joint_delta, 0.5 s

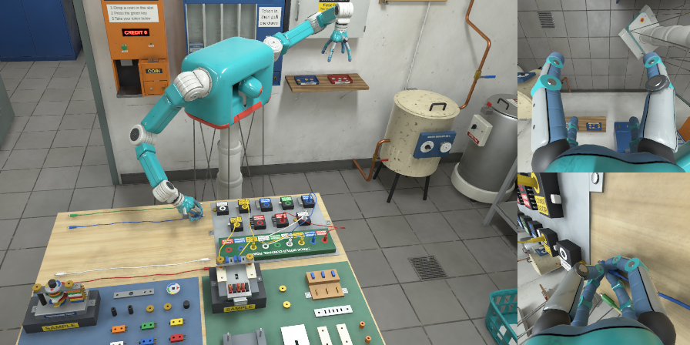R joints -34 29 17 97 82 -68 135, 189 -437 23, 40 52 -75, -88 1 -47, 2, tips 0 -2 120, 12 0 121, 0 13 121, -6 0 122. L joints 65 96 -29 111 -64 116 -49, 327 425 533, 0 0 -100, 0 -100 0, 126, tips 0 73 123, 73 0 123, 0 -73 123, -73 0 123. Torso joints 660. Base. Camera 1132 -1393 1267, -45 66 -60, 81 59 4

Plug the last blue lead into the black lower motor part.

R469591535717444459609498t500520484i471500477m500471478r532500470 B500500500
